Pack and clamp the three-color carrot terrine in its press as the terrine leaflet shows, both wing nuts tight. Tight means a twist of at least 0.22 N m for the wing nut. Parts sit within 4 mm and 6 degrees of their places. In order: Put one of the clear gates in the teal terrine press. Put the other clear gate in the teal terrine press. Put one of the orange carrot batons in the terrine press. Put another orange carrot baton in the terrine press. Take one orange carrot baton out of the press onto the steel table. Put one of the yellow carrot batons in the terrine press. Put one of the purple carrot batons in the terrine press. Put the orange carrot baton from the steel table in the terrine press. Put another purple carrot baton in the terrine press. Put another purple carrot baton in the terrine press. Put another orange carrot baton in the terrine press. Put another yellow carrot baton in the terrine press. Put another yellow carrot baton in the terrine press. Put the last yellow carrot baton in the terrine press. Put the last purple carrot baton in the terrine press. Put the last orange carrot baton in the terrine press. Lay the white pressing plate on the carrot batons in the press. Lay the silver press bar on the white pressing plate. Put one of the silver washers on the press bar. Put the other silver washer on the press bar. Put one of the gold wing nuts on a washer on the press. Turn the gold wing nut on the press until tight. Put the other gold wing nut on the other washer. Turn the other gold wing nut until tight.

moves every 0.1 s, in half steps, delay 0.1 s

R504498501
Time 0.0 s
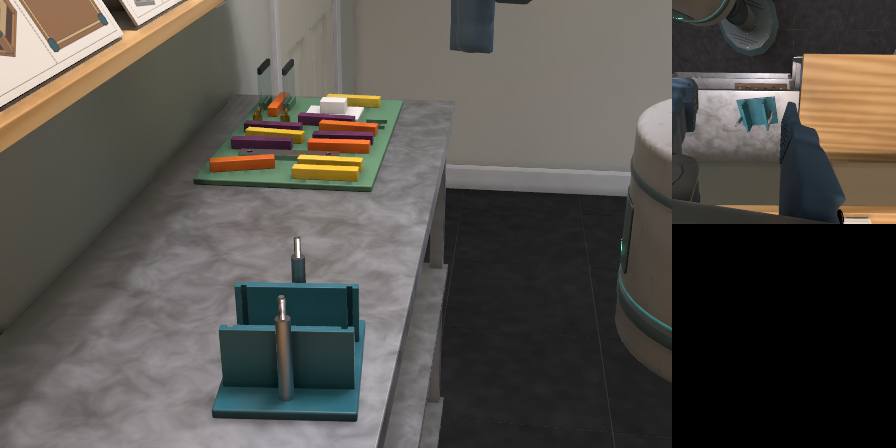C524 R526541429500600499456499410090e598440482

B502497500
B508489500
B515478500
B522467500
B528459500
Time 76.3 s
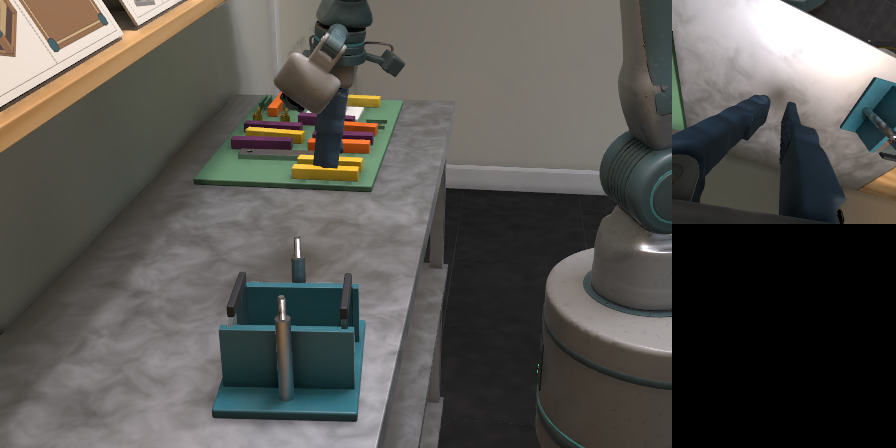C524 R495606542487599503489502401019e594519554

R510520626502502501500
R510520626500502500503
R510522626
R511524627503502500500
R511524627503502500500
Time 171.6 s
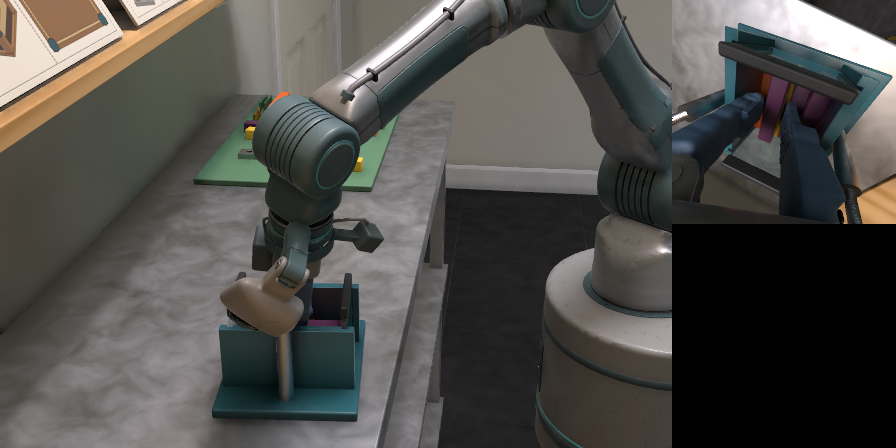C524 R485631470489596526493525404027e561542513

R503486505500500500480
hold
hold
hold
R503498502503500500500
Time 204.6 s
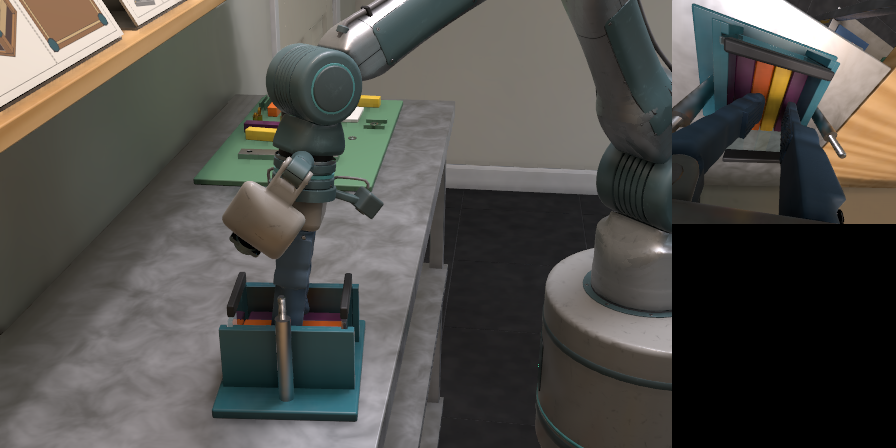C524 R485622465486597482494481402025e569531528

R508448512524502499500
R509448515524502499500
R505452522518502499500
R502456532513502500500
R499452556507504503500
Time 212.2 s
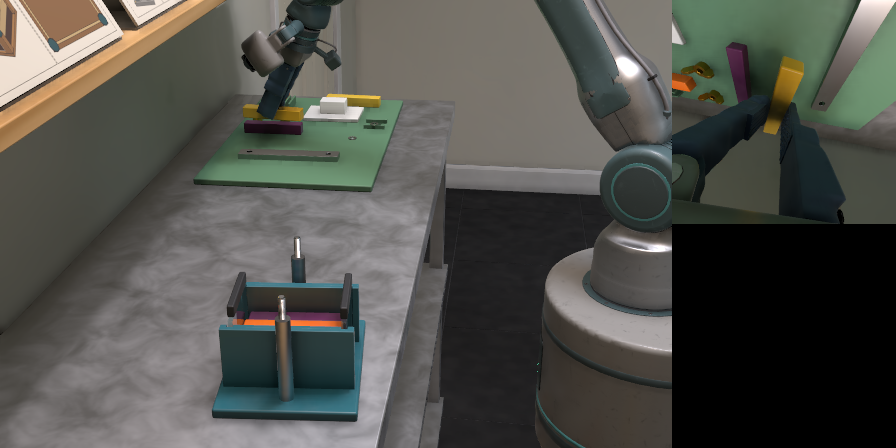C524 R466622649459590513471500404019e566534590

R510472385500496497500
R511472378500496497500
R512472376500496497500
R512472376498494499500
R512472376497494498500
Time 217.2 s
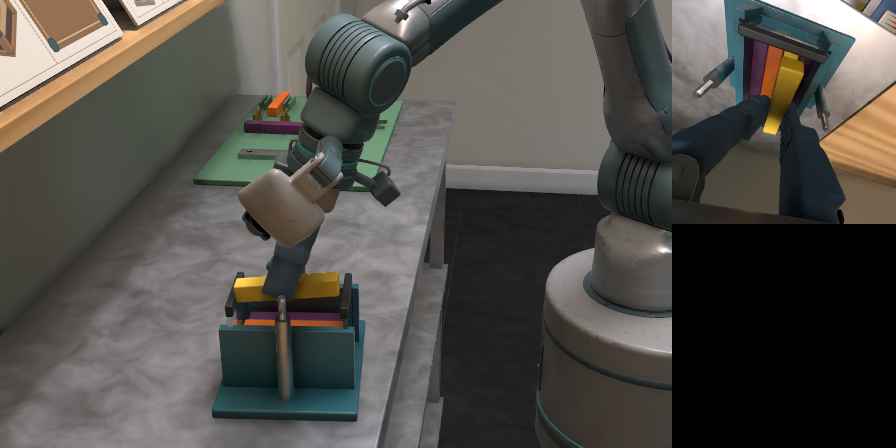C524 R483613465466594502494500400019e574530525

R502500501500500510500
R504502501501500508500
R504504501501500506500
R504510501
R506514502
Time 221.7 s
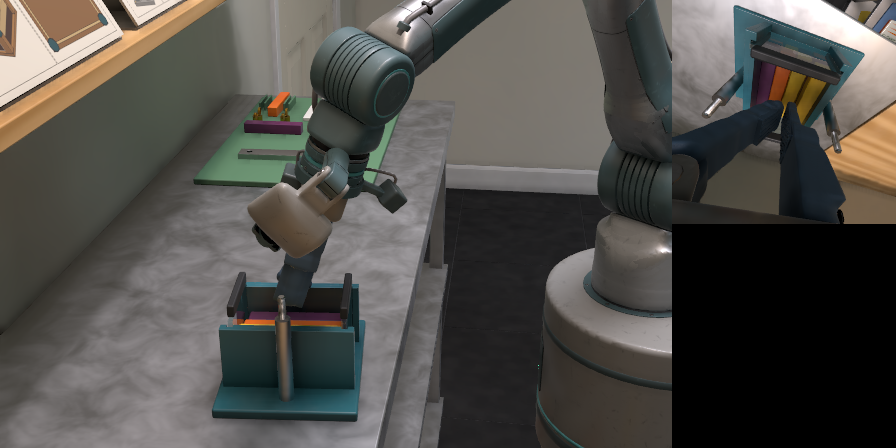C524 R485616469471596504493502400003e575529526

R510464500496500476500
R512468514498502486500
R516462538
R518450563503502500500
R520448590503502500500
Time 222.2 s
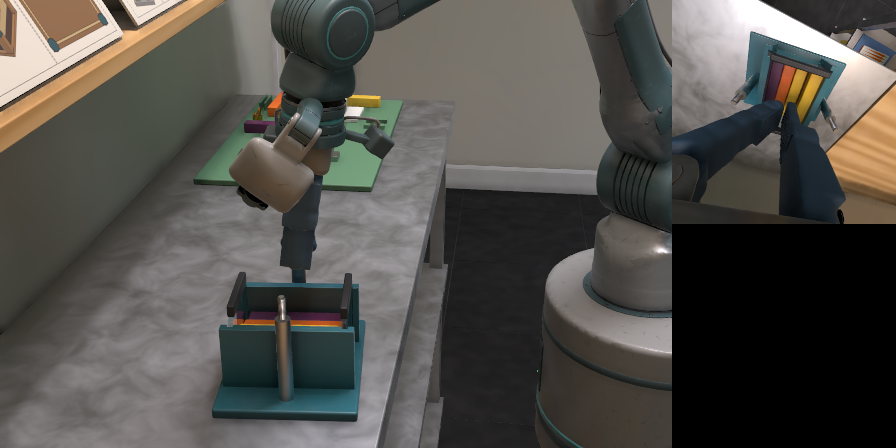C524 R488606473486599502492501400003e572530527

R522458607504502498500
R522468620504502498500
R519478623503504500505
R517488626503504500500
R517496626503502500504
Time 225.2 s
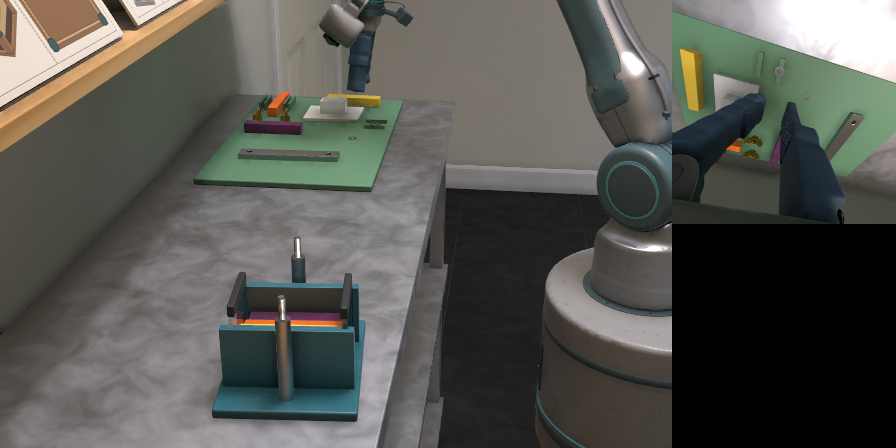C524 R506618672487599503481500402024e576533597

R508518619501502498500
R508516609
R508514596502502501500
R505510571
R503506544
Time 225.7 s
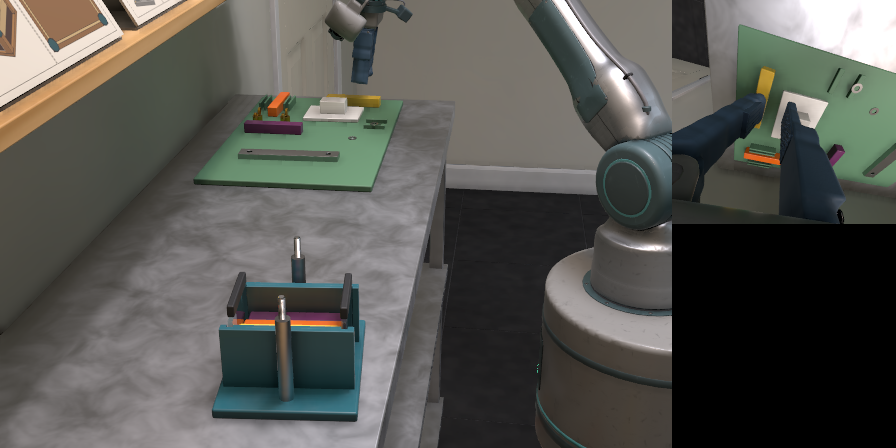C524 R508623702487599502480499402025e569551620

R502500517
R502498504
hold
hold
hold
hold
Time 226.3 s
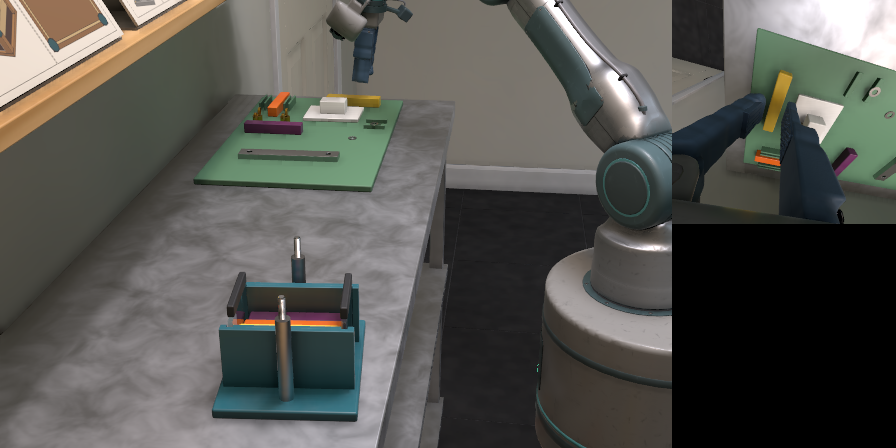C524 R509624707487599503480500402024e568556624

R499496494
R498496493
hold
hold
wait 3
R494512498500502500500
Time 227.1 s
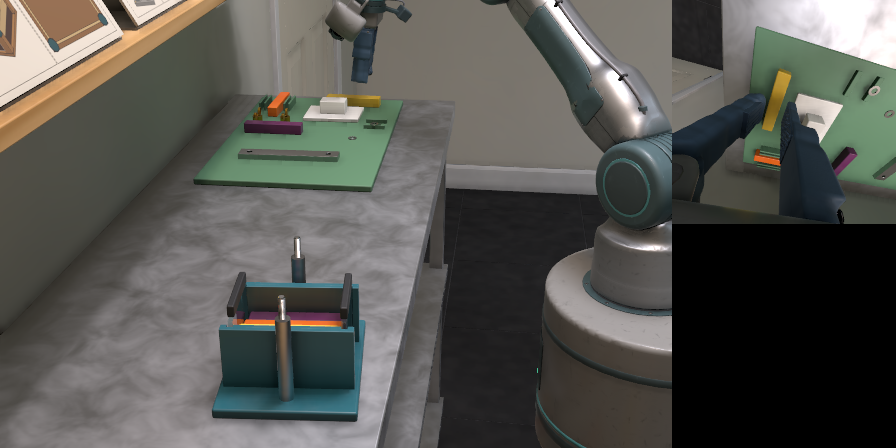C524 R508623706487599503480500402024e568556624

R487528500500504500500
R480542502498504499500
R480542502
R486540502
R494526501
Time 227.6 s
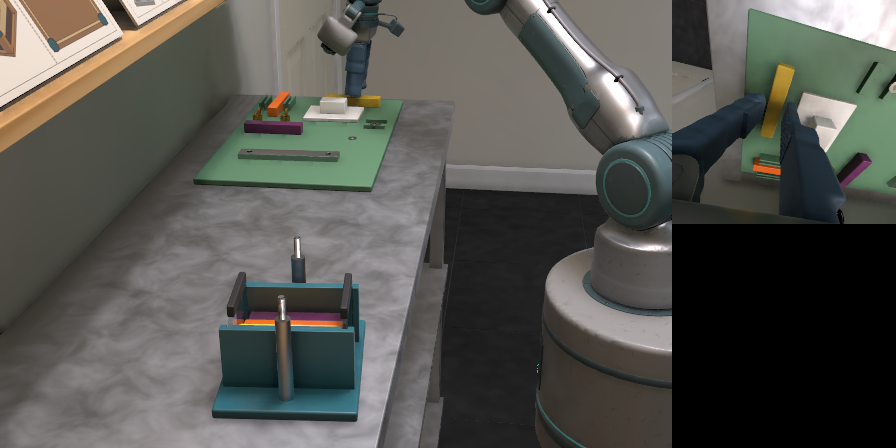C524 R504632707488599502477499403024e565561626

R500514500
hold
hold
R502496497500500500487
hold
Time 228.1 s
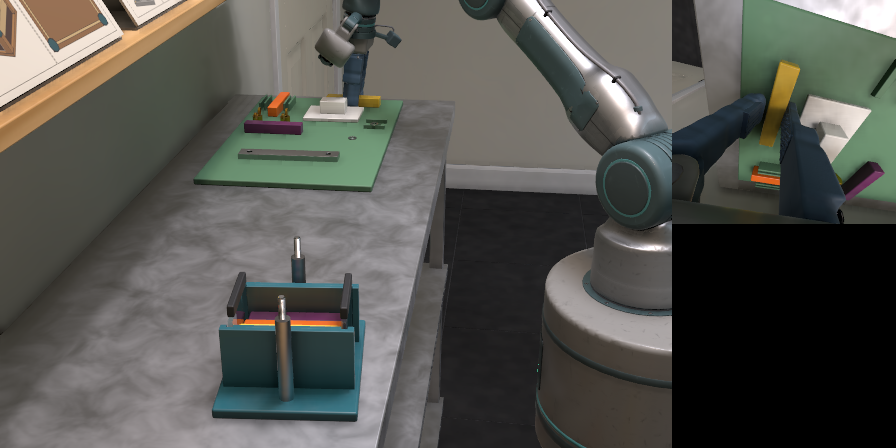C524 R503636708488599502477500403024e564563627

hold
hold
hold
R501496496500502500491
hold
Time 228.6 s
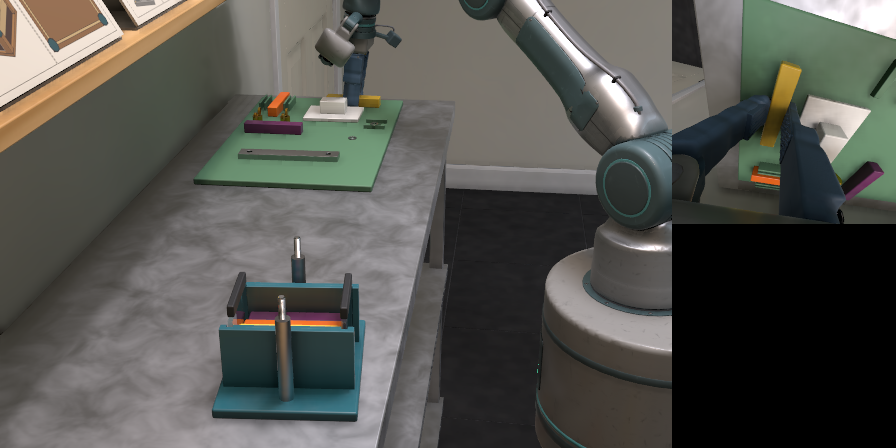C524 R504636708488599502477499403019e564563627

hold
R501496498
hold
R501494498
R501480496
R501462496
R502442497
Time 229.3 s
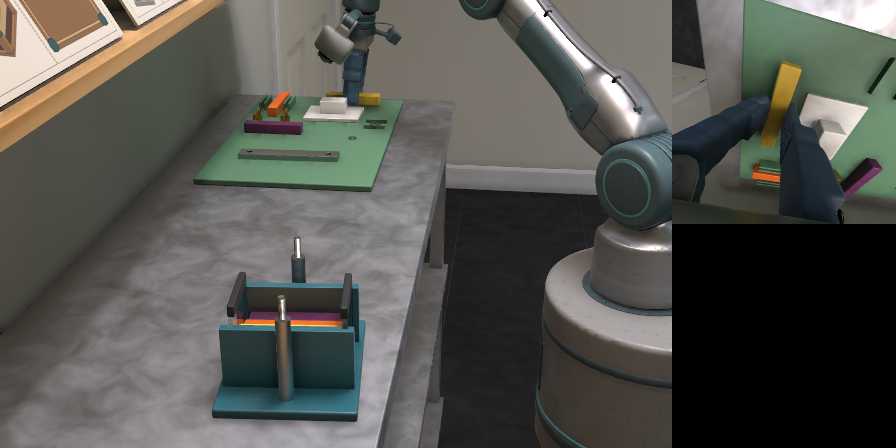C524 R503634707488599502477499403019e564562627

R501432496
R500442487
R498462473501498498500
R497476446503498500500
R494478421503498500500
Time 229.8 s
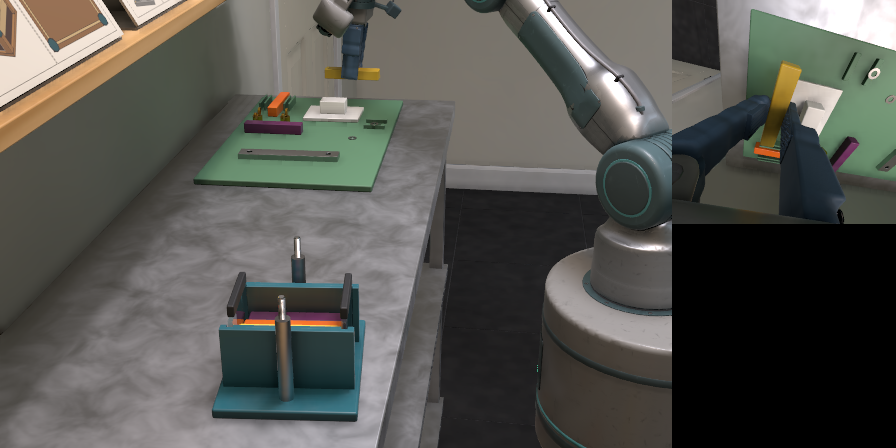C524 R503621704488599503477500403019e565559625

R493476397504498498500
R491478383504498498500
R490476374504496498500
R490474374
R490476374501498498500
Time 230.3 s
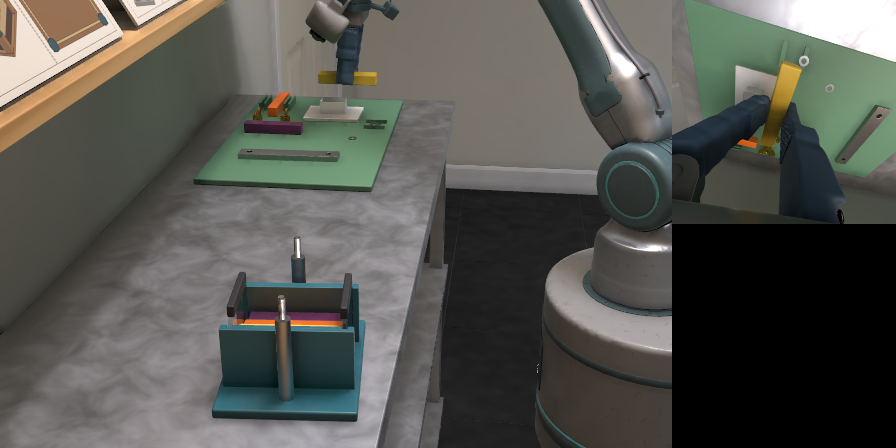C524 R501616674489599507480505402019e571538603

R489478376501498498500
R489476376501496498500
R490476374501496498500
R490476374504498498500
R491476377502498497500
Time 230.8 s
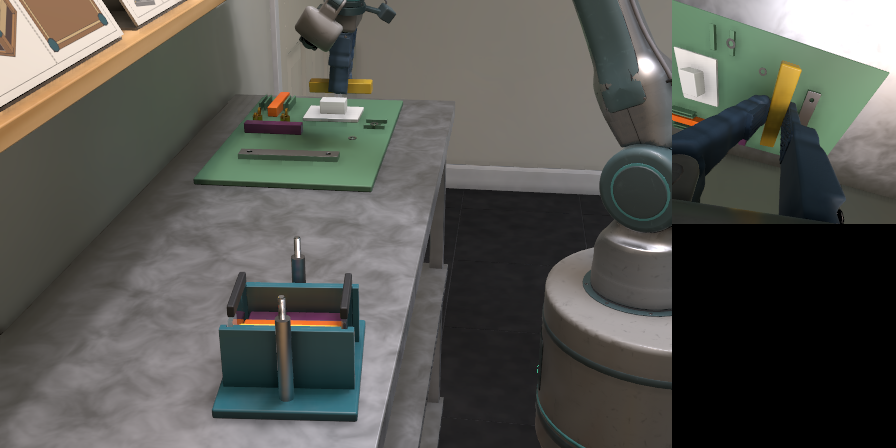C524 R498610641490599510482508402019e578526582

R489476376501498498500
R489478376501498498500
R491478377501496498500
R489478379501496498500
R488478378501498498500
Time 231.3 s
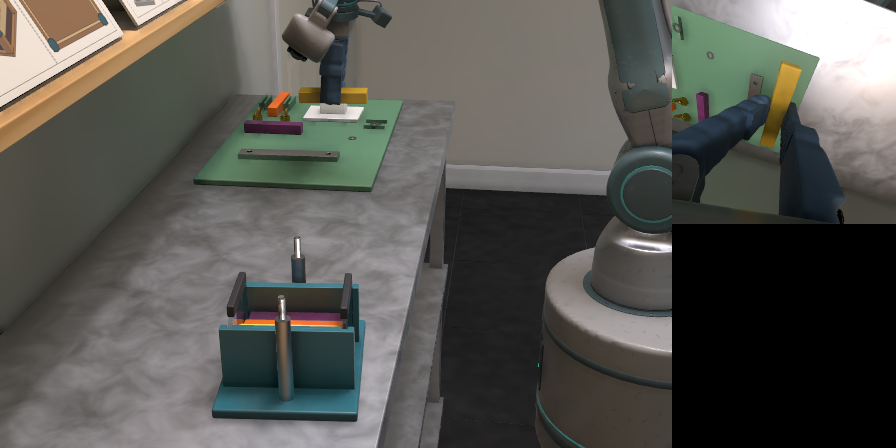C524 R495605607492599513484512402019e586521567

R489478376501498498500
R489480376501498498500
R491478377501496498500
R489480376501496498500
R489480376501498498500
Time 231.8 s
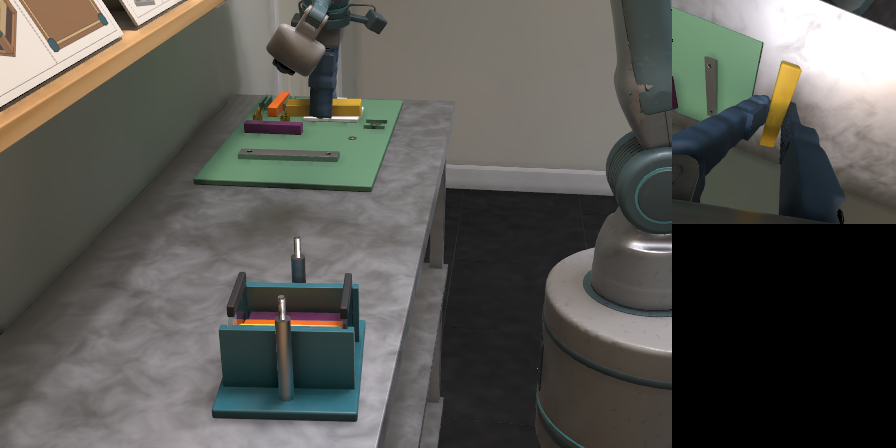C524 R492600574493598516487515402019e590520559

R488482378501498498500
R489484376501498498500
R491484377501498498500
R491486377501496498500
R489488376501496498500
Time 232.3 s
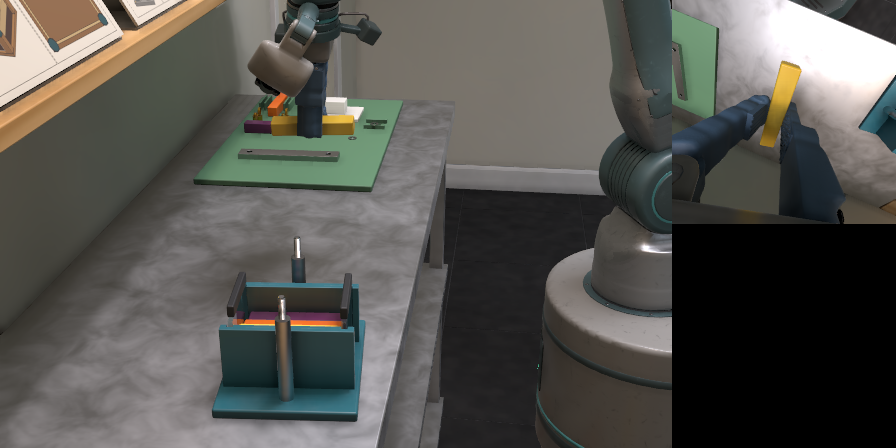C524 R489596540494598520489519402019e585521551

R490492374502498497500
R490496374502498497500
R490502374
R492508376500498497500
R493514377502496497500
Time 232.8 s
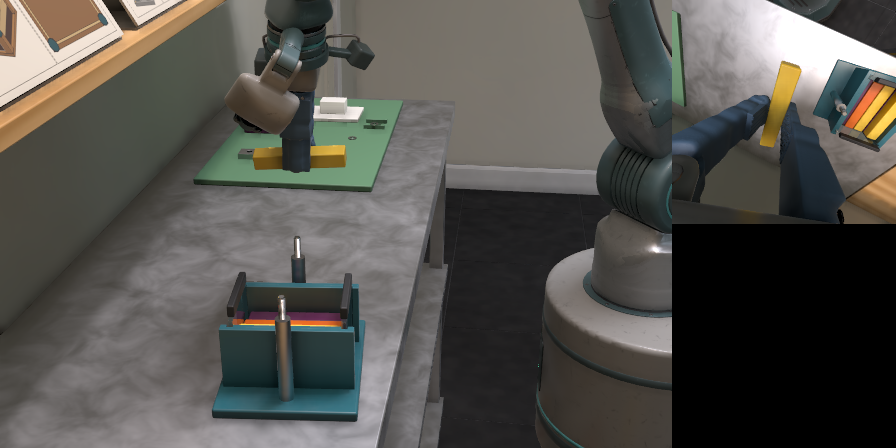C524 R486595506495597522492522403019e574526538

R495528381
R497540385501498498500
R499548402500498497500
R501554419500498497500
R502544446
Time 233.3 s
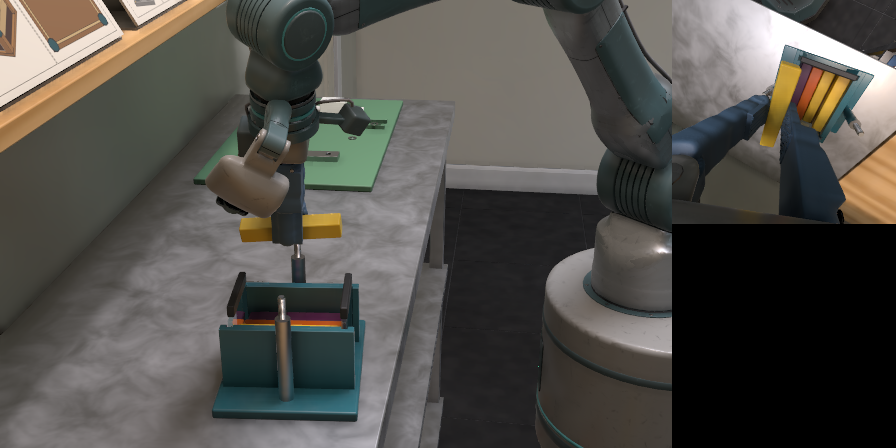C524 R485605476498597525495525403019e563538520

R503528467500500500500
R503512487
hold
R502498501
hold
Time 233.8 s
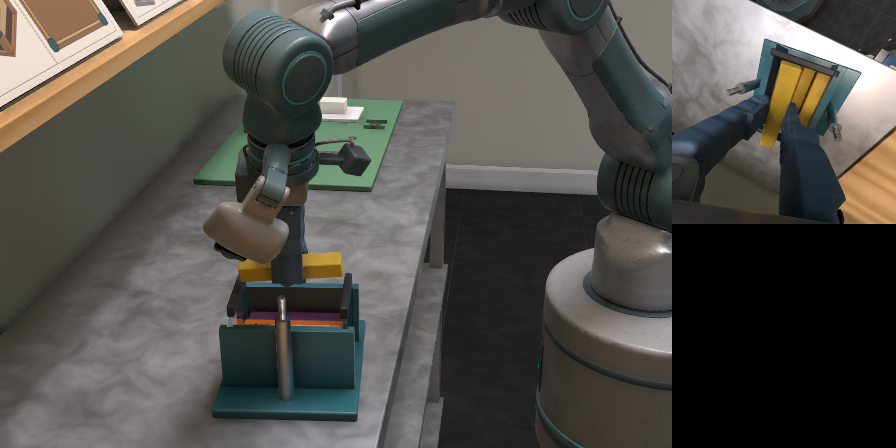C524 R485611470498597525495525403019e560543514

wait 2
R503496502
R505498504
R505498504
R503496502
hold
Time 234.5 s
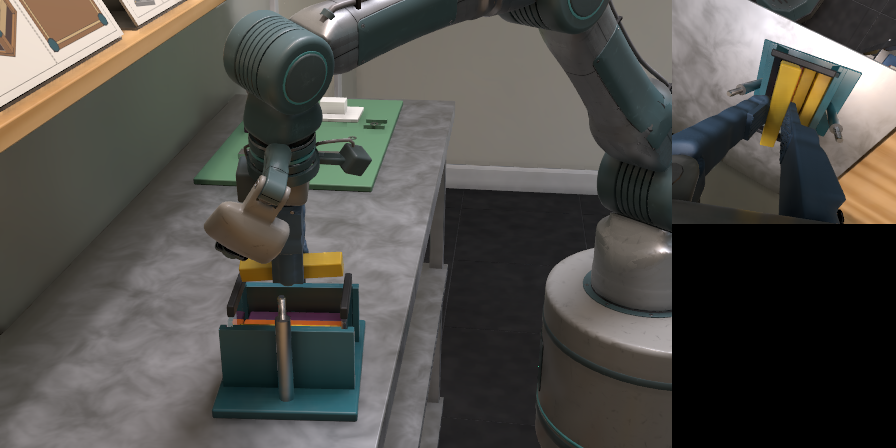C524 R485611470498597525495525403019e560542514

hold
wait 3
R506502502498498499500
R507506503
R505508504
R502508501
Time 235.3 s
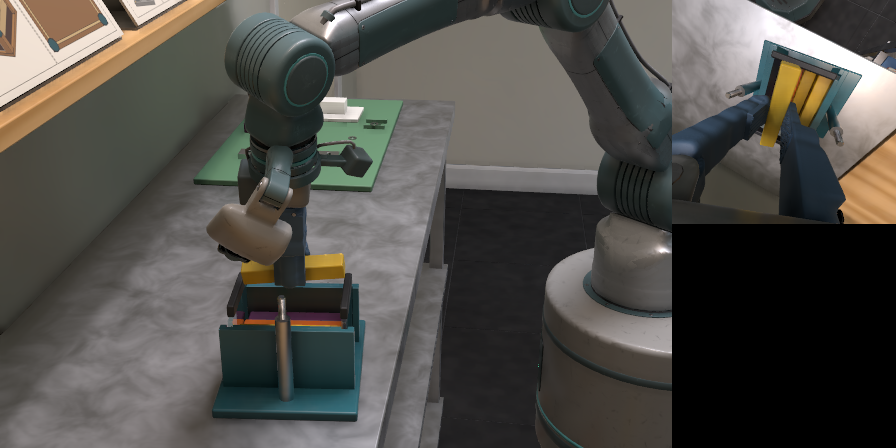C524 R486613470498597524496524403019e560542515

R497506500
R494502501
R496498502499500504500
R500498503499500507500
R502500501500498510500
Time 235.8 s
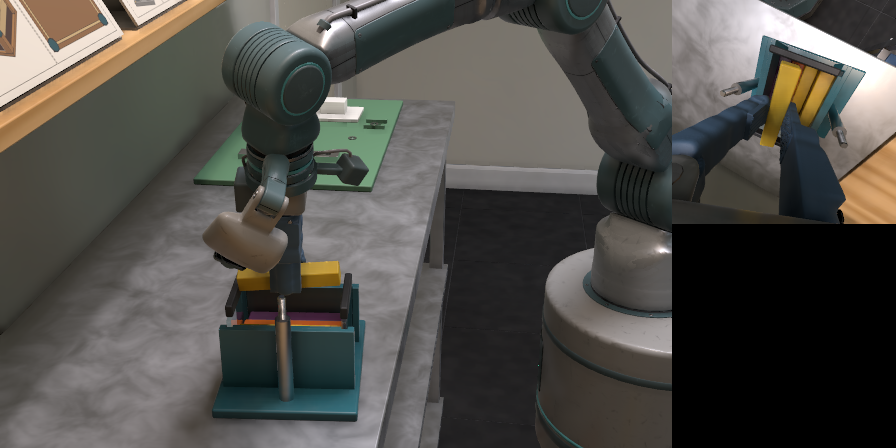C524 R485614470497597524495524403019e560542515

R502502501501500511500
R504502501501500508500
R504504501501500506500
R504510501500500503500
R506514499
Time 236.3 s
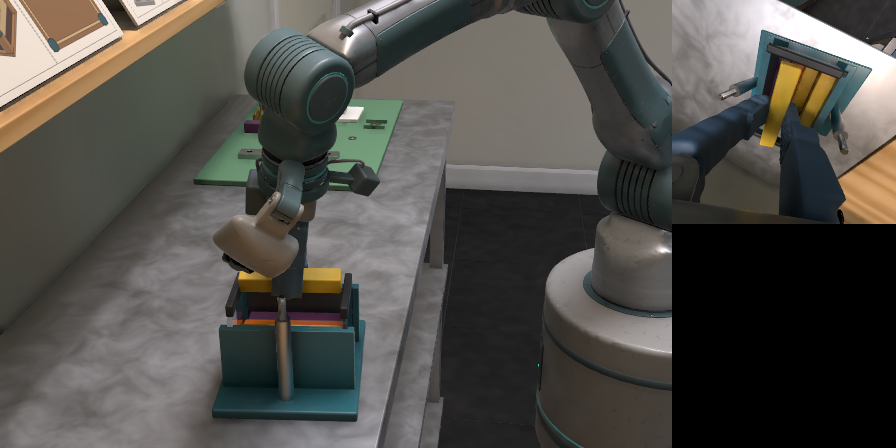C524 R485616470490596525494524403019e563540516

R504524501
R504534501
R502536501
R502528501
R503514502
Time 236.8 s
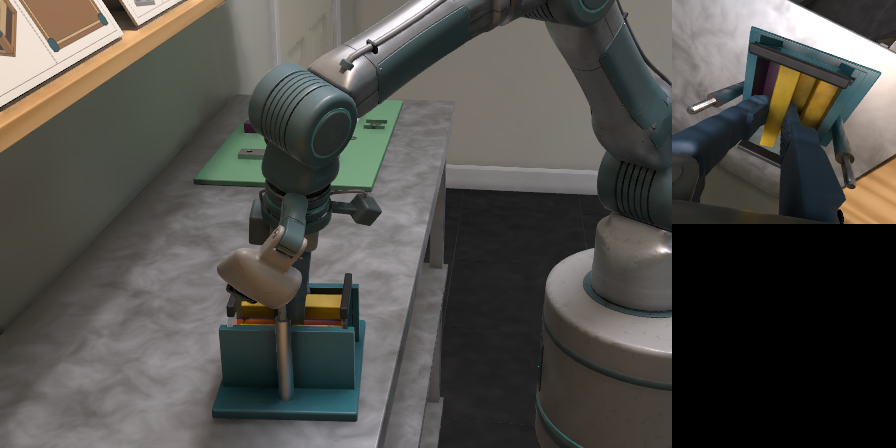C524 R485624470490596525494525403019e562541515

R504502501
hold
hold
R502496501500500500510
R502496501500500500505
hold
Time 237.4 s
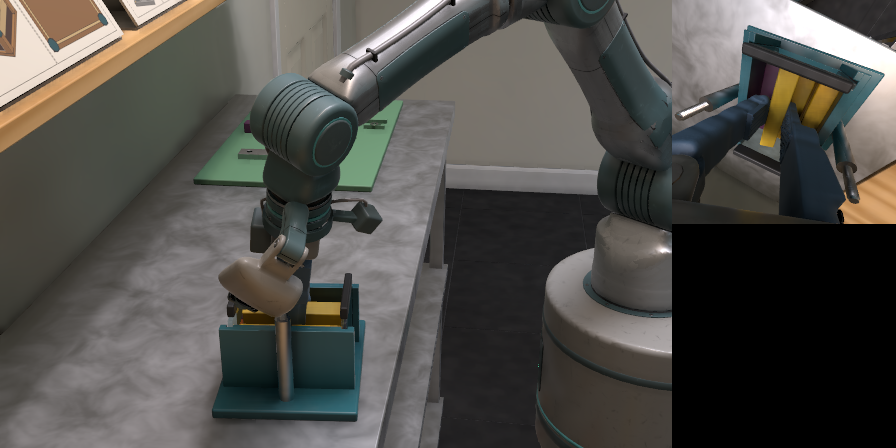C524 R485626470490596525494524403019e562541515

hold
hold
R503492500
R503488500500500500483
hold
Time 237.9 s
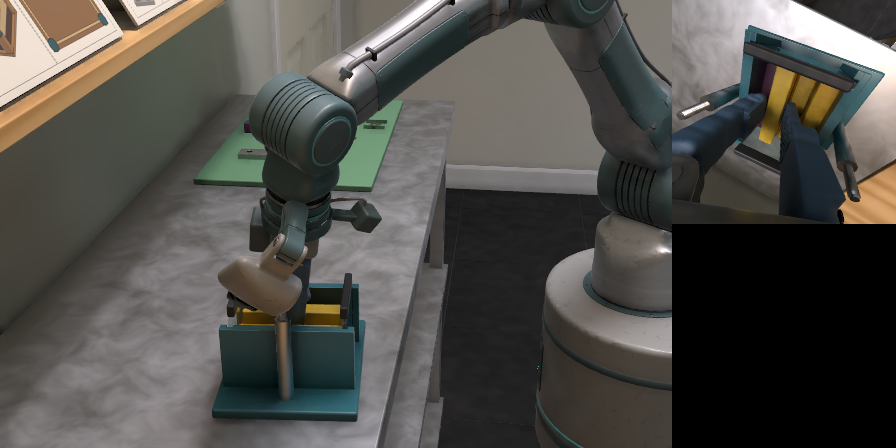C524 R485625470490596525494524403024e562541515

hold
hold
R503496502
R504496511
R505498519502500501500
R506500525
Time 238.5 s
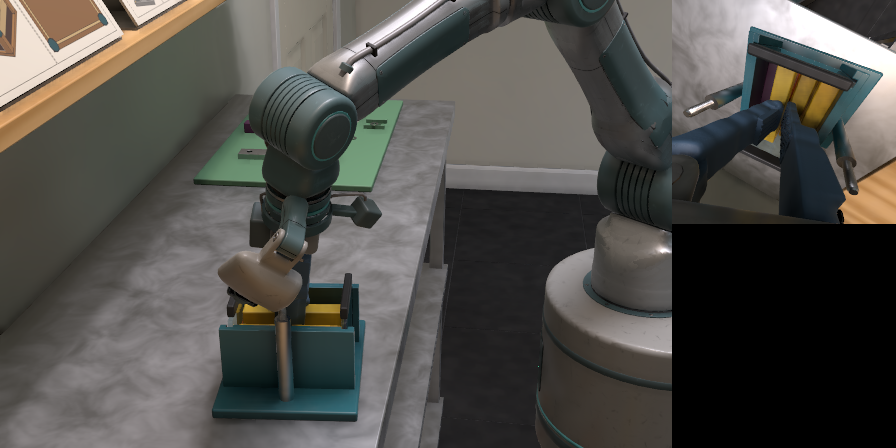C524 R485624471490596525494524403004e562540515

R505500522
R504498514
hold
hold
R502494497
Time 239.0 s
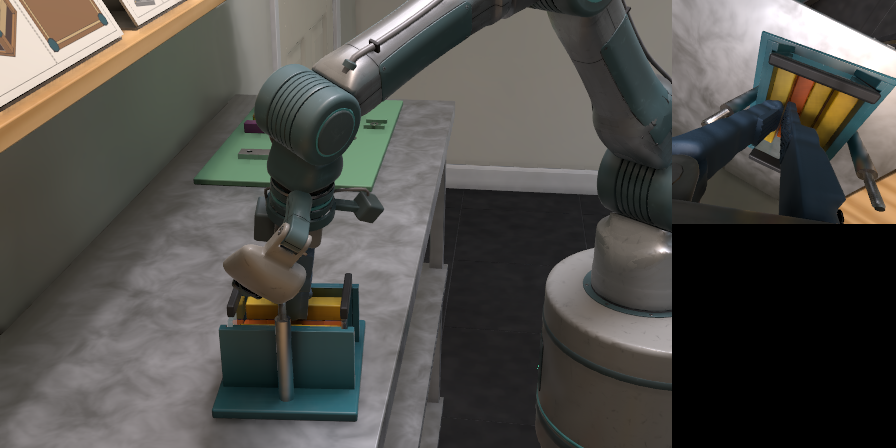C524 R486625475489596525494525403004e564538517

R503490493
R503476493
R502464494496500502500
R503454490486500502500
R504454483479500501500
